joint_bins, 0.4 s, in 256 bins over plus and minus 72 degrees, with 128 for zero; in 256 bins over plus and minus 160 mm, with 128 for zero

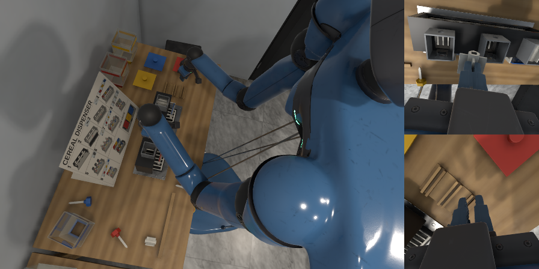R joints 24 4 82 0 -76 -1, 462 -382 90, 16 -7 -98, -39 -92 0, 14. L joints -26 6 109 7 -109 39, 427 18 251, 3 -15 -99, 19 -97 15, 2. Torso joints 805. Base. Camera 249 336 1179, -1 -39 -92, -90 -40 18

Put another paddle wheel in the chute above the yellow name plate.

128 128 129 128 128 128 38 114 143 102 116 130 142 1 128 128 128 128
